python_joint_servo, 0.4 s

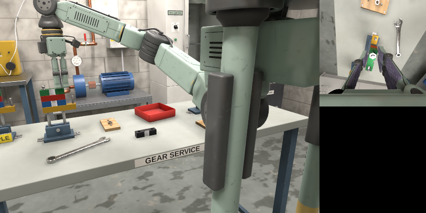R joints 4 109 -74 66 102 -112 -31, 726 303 200, -1 0 -100, -99 -14 1, 27. Torso joints 612. Base. Camera -121 381 336, 84 -46 -29, -49 -87 -2
arm.servo_j([0.067, 1.903, -1.295, 1.145, 1.784, -1.948, -0.541])
arm.gripper.move(0.027)
torso.move(0.612)
base.move(0.000, 0.000, 0.000)

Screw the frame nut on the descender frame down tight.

arm.servo_j([0.057, 1.908, -1.310, 1.127, 1.786, -1.940, -1.509])
torso.move(0.613)
